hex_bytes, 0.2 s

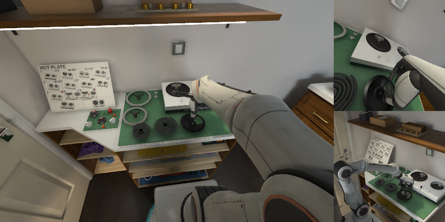R 152 539 506, -2 100 -3, 31 3 95, 5, tips 24 48 154, 25 86 157, 9 62 105, -14 57 94, -30 55 84. Base. Head -7 46. Camera 631, 0 72 70, 100 0 0

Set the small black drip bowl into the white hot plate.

7A376D94D8128088C9F7C800800800800800800800800800800800800800800800800800800800800
